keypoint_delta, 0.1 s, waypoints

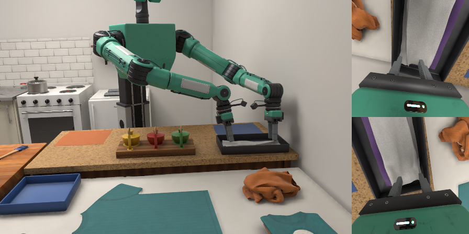R 235 445 1323, 19 97 -18, 0 -18 -98, 46. L 429 445 1328, -1 98 -18, -1 18 98, 46. Base. Camera 503, -1 25 97, 100 3 0

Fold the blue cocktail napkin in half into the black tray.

R500485504500500503501501502 L500485504500500502500501502 B500500501
